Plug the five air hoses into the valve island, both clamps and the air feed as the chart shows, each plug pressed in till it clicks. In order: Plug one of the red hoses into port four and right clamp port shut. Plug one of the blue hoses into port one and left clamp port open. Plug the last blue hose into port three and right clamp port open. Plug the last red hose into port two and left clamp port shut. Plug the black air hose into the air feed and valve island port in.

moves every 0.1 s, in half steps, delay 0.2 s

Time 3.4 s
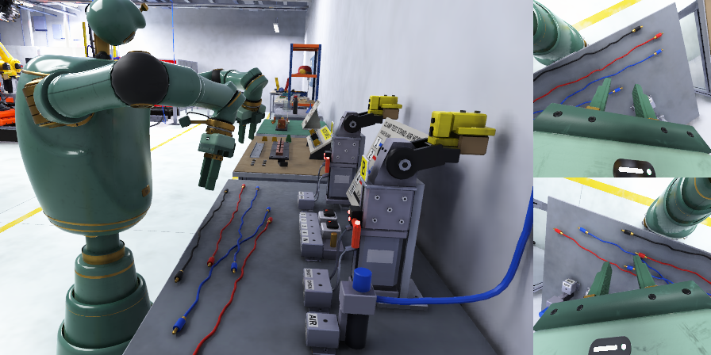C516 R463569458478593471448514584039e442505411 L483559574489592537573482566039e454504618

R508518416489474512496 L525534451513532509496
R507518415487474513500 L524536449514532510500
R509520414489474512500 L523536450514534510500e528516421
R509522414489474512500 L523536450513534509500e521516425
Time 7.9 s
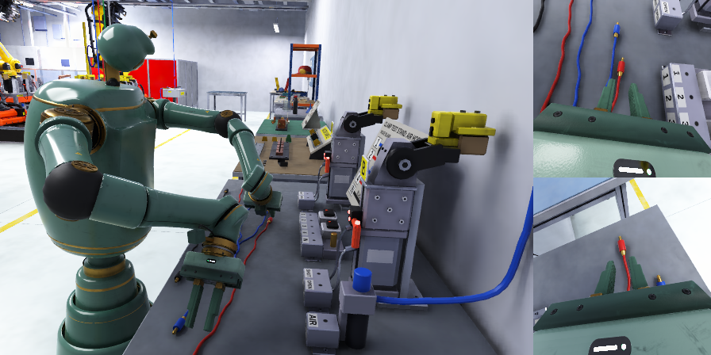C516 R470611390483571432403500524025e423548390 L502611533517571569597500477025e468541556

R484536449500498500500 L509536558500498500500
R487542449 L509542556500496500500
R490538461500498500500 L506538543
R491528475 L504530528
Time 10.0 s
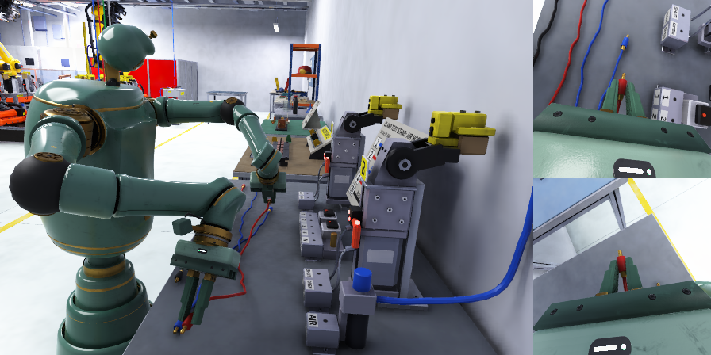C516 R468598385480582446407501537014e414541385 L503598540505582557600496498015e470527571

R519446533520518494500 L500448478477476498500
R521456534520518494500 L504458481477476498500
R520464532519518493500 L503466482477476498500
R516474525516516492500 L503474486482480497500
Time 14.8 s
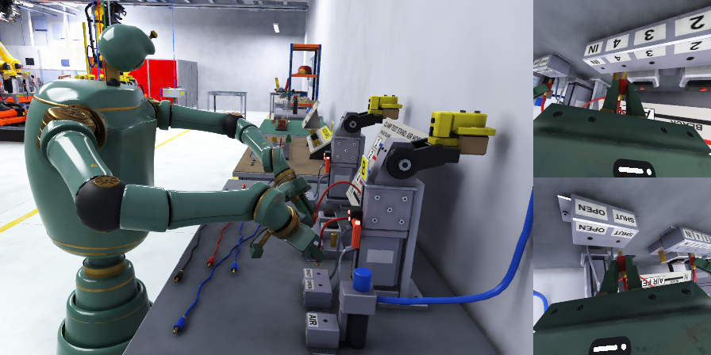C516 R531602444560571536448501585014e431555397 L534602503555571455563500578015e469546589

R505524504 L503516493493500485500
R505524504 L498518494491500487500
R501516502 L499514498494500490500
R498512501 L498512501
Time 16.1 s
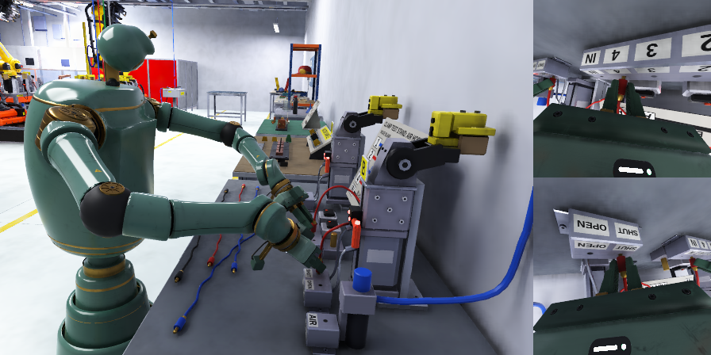C516 R532609444561570536448501585014e432559399 L535608501561562451563499577015e468554590

R504530500 L506530501
R504524500 L506528501
L504522500
R503514501 L503514501
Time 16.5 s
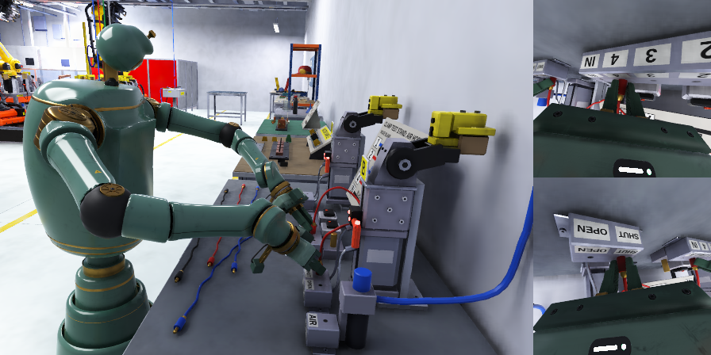C516 R532610444562570537448501585014e432560399 L535609502562561450563499577015e467556590

R500506500 L500506500
R500502500 L500502500
R498500501 L500498500
R500498500
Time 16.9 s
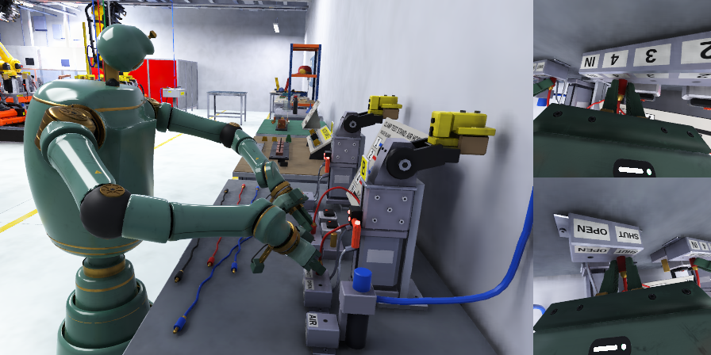C516 R532610444561570537448501585014e432560399 L535609502561562451563499577015e468555590

hold
hold
R498498501500500500514 L500498500500500500514
R498498501500500500511 L500498500500500500511
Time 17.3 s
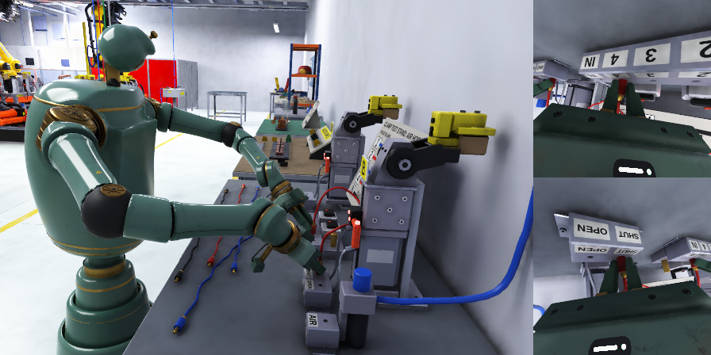C516 R532610444560571536448501585014e432559399 L535609502561563451563499578015e468555590

hold
hold
R496496498 L495494503
R491490494 L487486509
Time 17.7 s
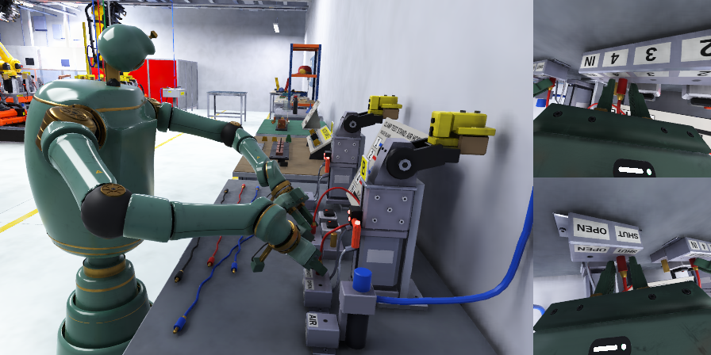C516 R532610444560571536448501585025e432559399 L535609502561563451563499578026e468555590

R482478490497498502500 L473474522503500501500
R471468485492496505500 L458460531509504504500
R465460479485492507500 L449448539517508508500
R461456475477486512500 L443444548525510513500e499416539
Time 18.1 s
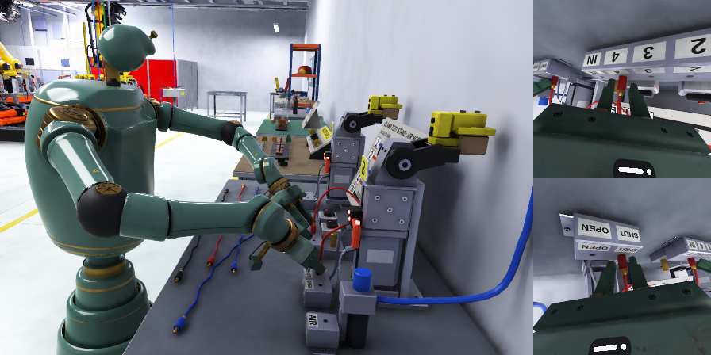C516 R529607443559572536447502585025e429556396 L531605505560564452563498577026e467551597

R458454475472484515500 L443448560530512517500e492408540
R456452479470484517500 L446456572531514518500e485418543
R452454488470482517500 L451462579532514517500
R447456496470482517500 L454466584532514517500
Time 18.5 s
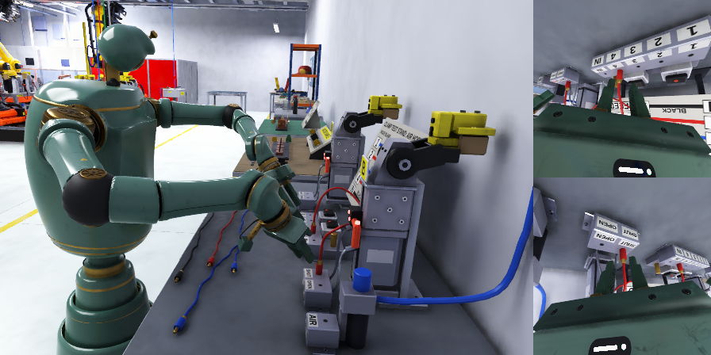C516 R520598437549583527439511578025e427548393 L519594517551577461570490571026e466533606

R446460504470482517500 L456472587532514517500
R445462511470484517500 L458476591532514517500
R446466523470484517500 L462480593533514519500
R447474532470482517500 L469486596533514519500
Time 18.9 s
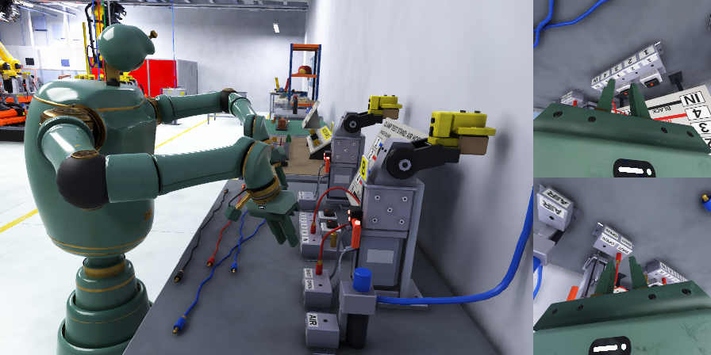C516 R509588437537592514428519567025e428541392 L510587535539589476578482560026e460523616

R451484543469482518500 L474492597532514517500
R459494552469484518500 L477496598532514517500
R464502559470484517500 L479500601532512517500
R464504559471484518500e553462554 L481502600532512517500
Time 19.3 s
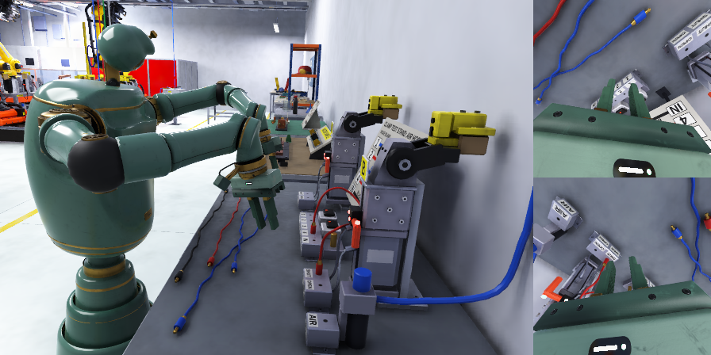C516 R499583445525597496418523552025e435535397 L504585556527596495586479546026e454518623

R465504558470482517500e553460561 L480500598532514517500
R467504556470482517500e554466570 L481500600532514517500
R467510556470484517500 L481504600534514516500e482490516
R469516555472484515500 L480508598534514516500
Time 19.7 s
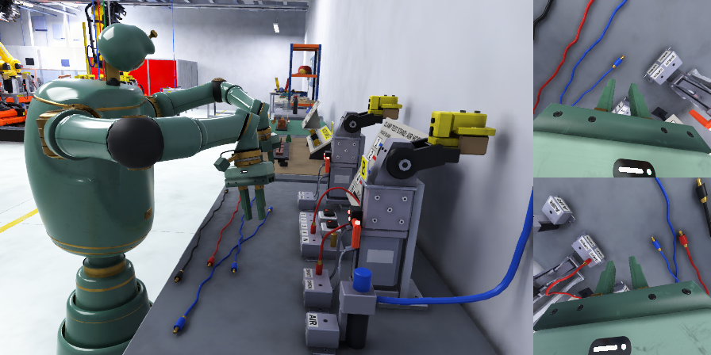C516 R492584457515596478409522536025e447528410 L500585578516598515593480532026e450516628

R469526553472484515500 L481512597534512516500
R472534549472484515500 L480520596532512517500
R476540544472484515500 L482530594532514517500e492524517
R478546540472484515500 L484538591533514515500e496538519
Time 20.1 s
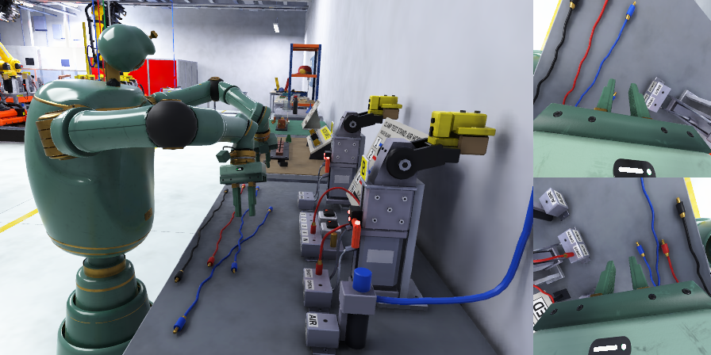C516 R485589469507591458404517520025e457524429 L497587599508592538597484518026e446517632

R479552535472482515500e515510550 L484546586533514515500e496548517
R482554531472482515500e520536587 L484554579533514515500e498554511
R487552525473486513500e513540584 L487556565530512514500
R492546514476488511500e506540562 L491556546526510512500
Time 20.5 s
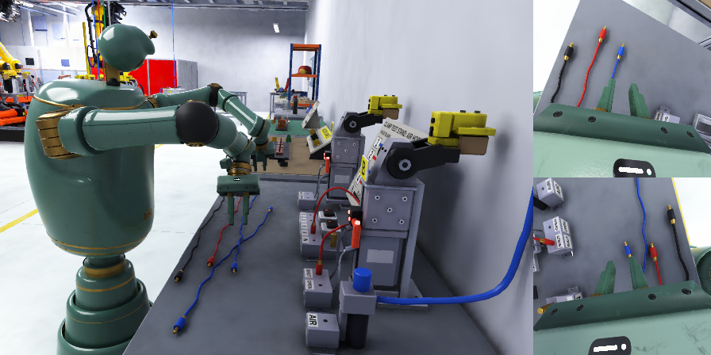C516 R481599477503581441400508505025e463529448 L494597618503582558600493505026e445527635

R496536505485490507500 L494546525520508509500e512538492
R497526499495494503500 L495534508e507536496
R499516498498498501500 L498522501e502522499
R498508501 L499512498
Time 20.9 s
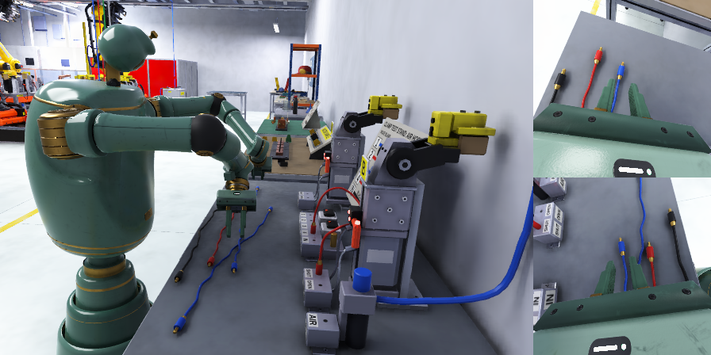C516 R480609480503571429400500496025e464536457 L493608626501571570600500498026e448534634

hold
L500500500
R499500498 L498500501
hold
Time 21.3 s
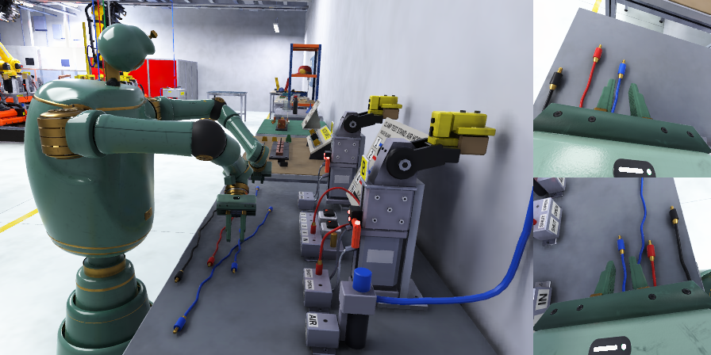C516 R480610480503570429400499496025e464537458 L493610626502571570600500498026e448536634

hold
hold
R501510476 L498510520500502500500
R503524453502502499500 L498524542500504500500
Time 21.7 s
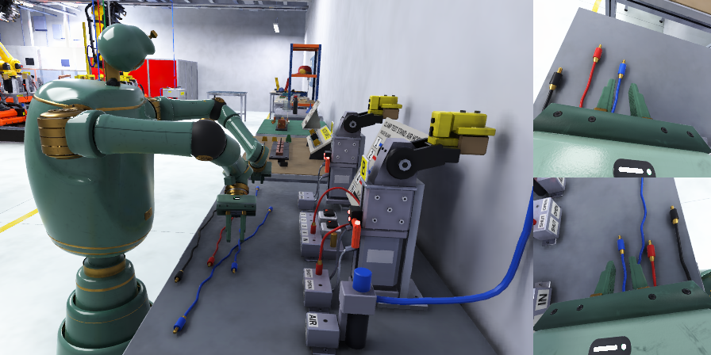C516 R480610480503570429400500496025e464537457 L493610626502571570600500498026e448536634

R503538441 L497536552500504500500
R504542443 L497542552
R501538457500502500500 L498538542502502499500
R499530472 L498528527
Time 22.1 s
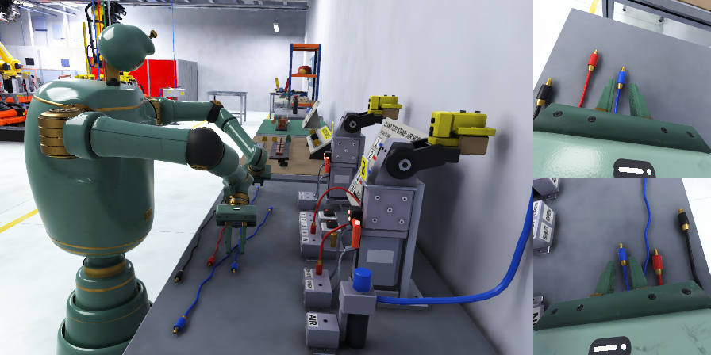C516 R481618469502571429400500497025e463543447 L493618636503571570600500495026e443540638

R499518484 L500518514
R500510493 L500510507
hold
R501502497
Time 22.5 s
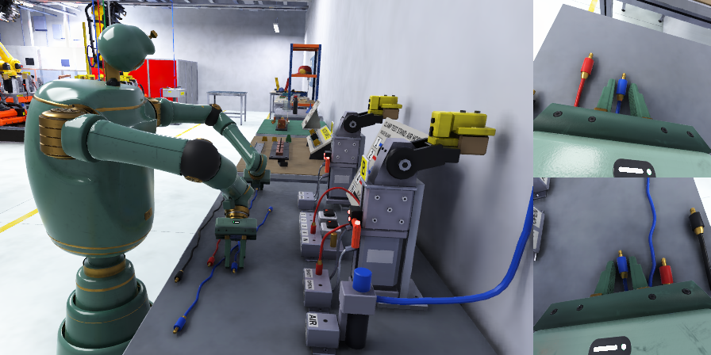C516 R481622465502571429400500498024e462546444 L493623641504570571600500495026e443543638

hold
R501502497500500500475 L499500498500500500475
hold
hold
hold
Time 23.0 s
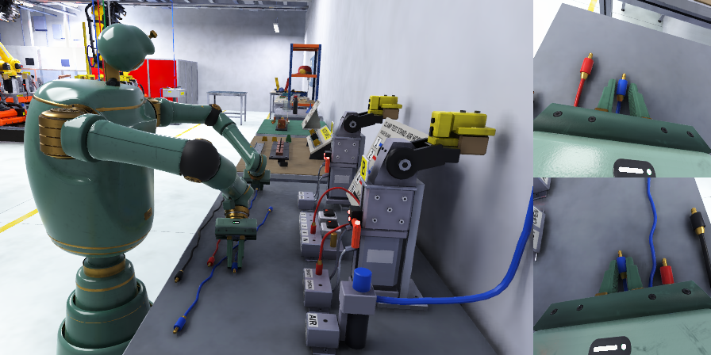C516 R481622465502571429400500497014e462546444 L493623641504570571600500495015e443543638

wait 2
R497476507504504500500 L499474491496496500500
R497448518508508497500 L499446479490492499500
R498418527514514496500e503438493 L498418471486486497500
R495402534517520496500e499426491 L496404467483482496500
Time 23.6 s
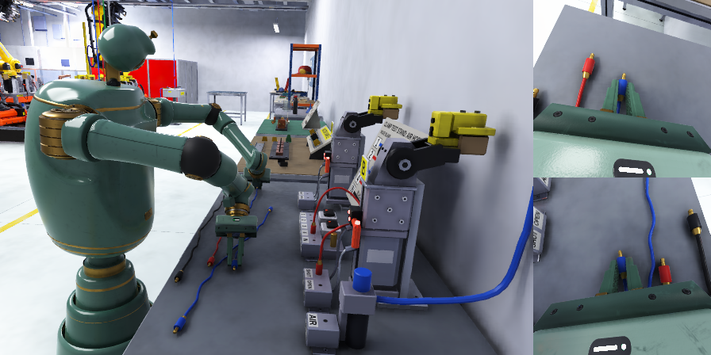C516 R481617466501573432400501500014e462542444 L493617638502573568600499497015e441540639

R495398534521524496500e494422487 L497400466479478497500
R496404535525526494500 L499404465476476496500
R503416538526528496500 L503416467473474496500
R510428541526528496500 L507428467473474496500
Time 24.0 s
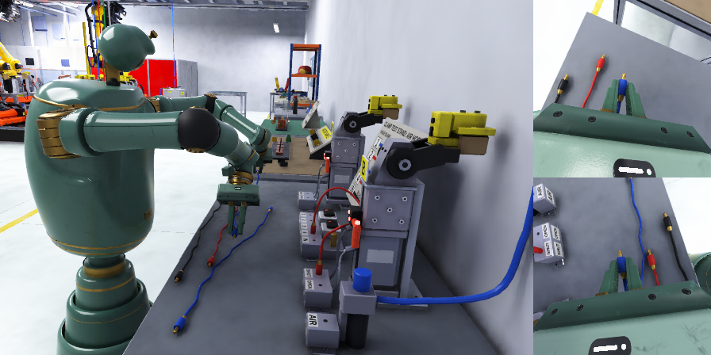C516 R480596474494583444402504517014e461526440 L492596631495583556599497512015e438530642

R515440542526528493500 L512440471473472496500
R516452540526528493500 L515450471473474496500
R514466534523524495500 L514466477478478495500
R512478526517518496500 L509478485483484496500
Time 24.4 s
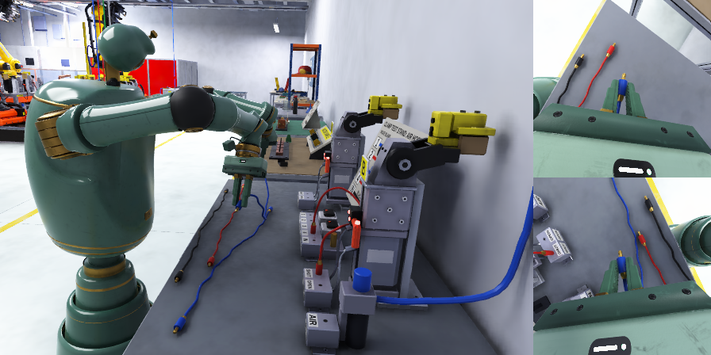C516 R483583483488592463408503538014e459518439 L494583625489592537595499532015e438524641

R507488515511512498500 L506488491489490498500
R503494508506506498500 L502494496
L499498498500498500500
hold
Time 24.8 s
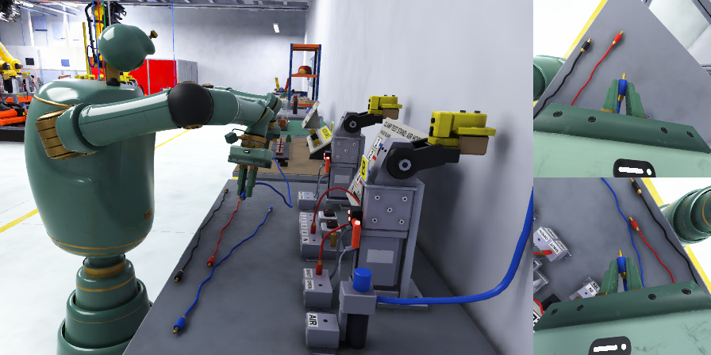C516 R485580487487595473412501547014e459517438 L496580622488595528592500540015e438523641

hold
hold
hold
R499500498
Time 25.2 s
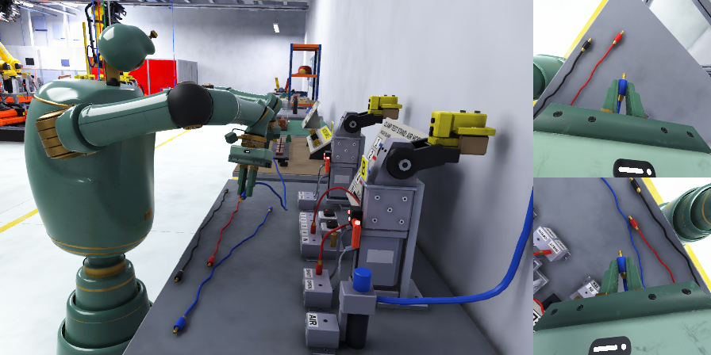C516 R485580487487595473412501547014e459517438 L496580622487595528591500540015e438523640

hold
hold
hold
R504496510508508497500 L506494494492492498500
R511492521516516495500 L511492488483484496500
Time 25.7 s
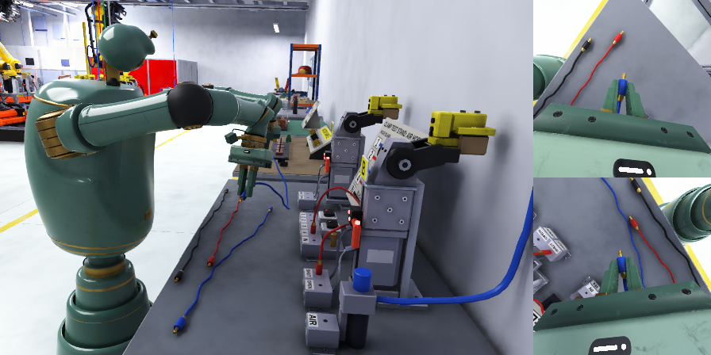C516 R485580486487595473412501547014e459517438 L496580622487595528591500540015e438523640

R517492527523522495500 L514492484478480495500
R519494530525526494500 L514496484475478494500
R521496534526528493500 L517496482475476494500
R524498534526526493500 L518496484475474494500
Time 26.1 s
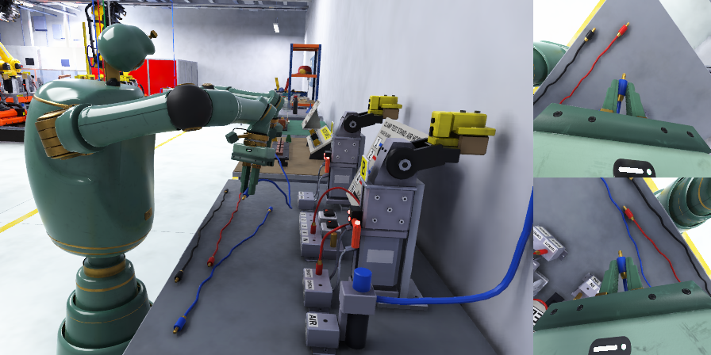C516 R488579491488598487419498558014e459519436 L498579620487598514586504551015e438523640

R524498534526526493500 L520496483474474493500
R525496536526528493500 L520498483474476493500
R526496538526528493500e501530487 L520496483475476494500
R526496538526526493500e502526492 L521494482475474494500
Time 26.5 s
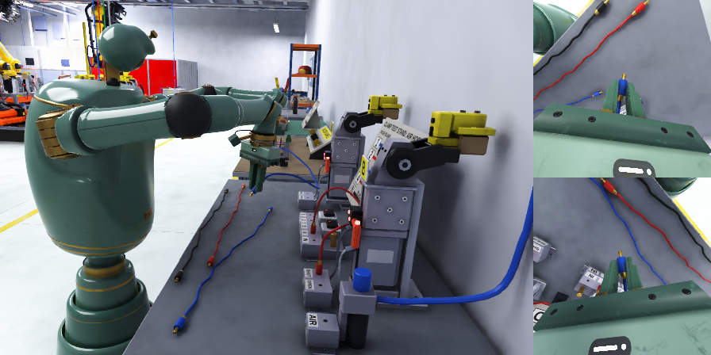C516 R494579498492599507432489572014e459523433 L503578616490599493575512565015e438525641

R527496539526526493500e500520493 L522496479475474494500
R530494543526528493500e501520497 L524496478474476493500
R530496543526526488500 L525496479474478488500
R531496544524522482500 L525496479476480485500
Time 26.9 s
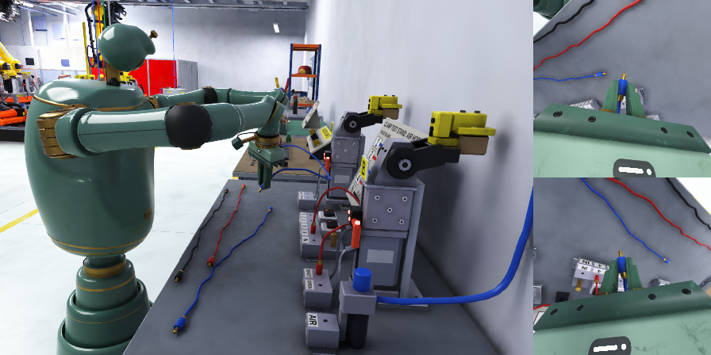C516 R500578507501596527447478582014e459528433 L508578611496596473562523575015e438526641

R535496547516514473500 L528496477482486476500
R539496551507508467500 L533498474491492468500
R545506556502504463500 L541506471495496463500
R552518559500500462500 L547516465497500462500
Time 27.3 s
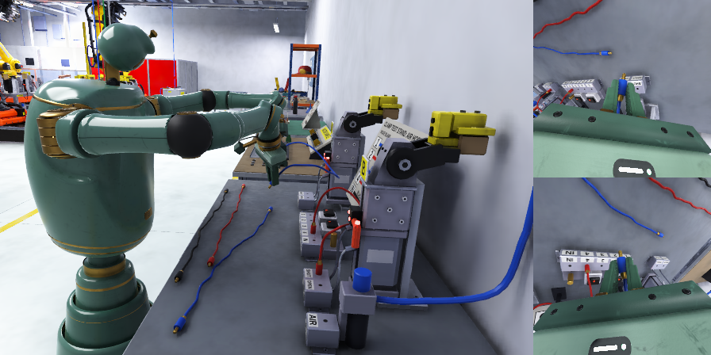C516 R508578517519590539455473585014e460531435 L514577606514590459556527578015e434529644

R562534560499500461500 L557532459499502461500
R569548560499500461500 L563546453500500462500e518522491
R569562553499500465500 L562562451499500465500e528526485
R566568544498500468500 L560570452498500468500
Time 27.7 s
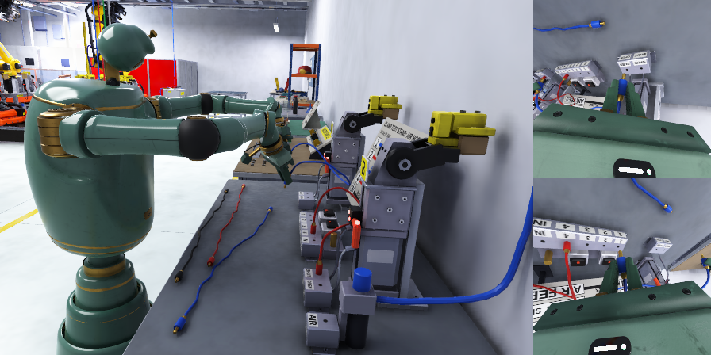C516 R521583529543582538450487586014e463538447 L525582598537582457562513578015e436534644

R556564536498500475500 L552564460498500475500
R544554529500500481500 L541552464501500483500
R529538519 L529538475501500490500
R516522511 L516524485
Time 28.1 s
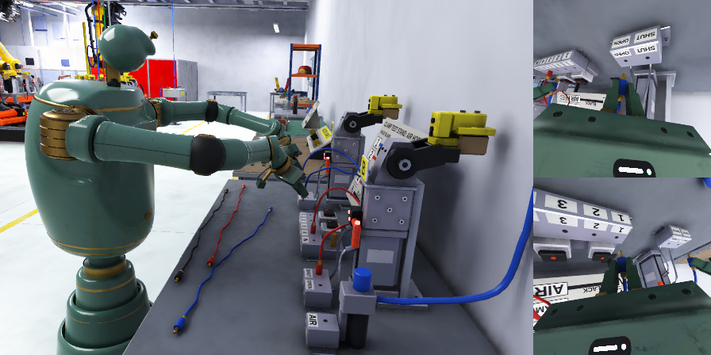C516 R534597538558573537449498586014e463549459 L537596589553572455563502578014e443541638

R508512505499500498500 L507512493
R501508502 L501506497
R498504501 L499504498
L497502499
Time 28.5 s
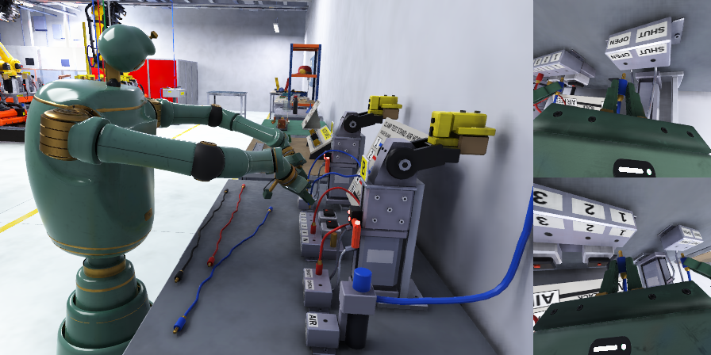C516 R538602540561571537449500586014e462551463 L541601586555571455563500578015e445543636

hold
hold
hold
hold
